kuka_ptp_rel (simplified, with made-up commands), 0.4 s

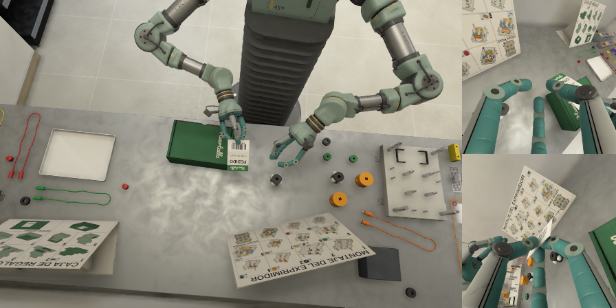R joints 57 48 -92 124 -10 -61 -68, 551 -106 202, 88 44 -20, -20 -4 -98, 3, tips 0 -9 147, 8 5 146, -8 5 146. L joints 76 39 -87 112 49 -50 -148, 602 35 245, 64 -55 -53, -1 -70 72, 26, tips 0 21 146, 18 -10 146, -18 -10 147. Torso joints 495. Base. Camera 901 -86 1149, -30 -3 -95, -18 98 2

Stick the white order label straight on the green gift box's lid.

R: PTP_REL {A1 0.13, A2 -0.29, A3 -0.02, A4 -0.38, A5 0.23, A6 0.16, A7 -0.05}
R: GRIP(2.5)
L: PTP_REL {A1 0.01, A2 0.06, A3 -0.11, A4 -0.48, A5 0.16, A6 0.60, A7 -0.49}
L: GRIP(25.9)
SET_base({forward -26.7, left -77.9, turn_left -6.71})
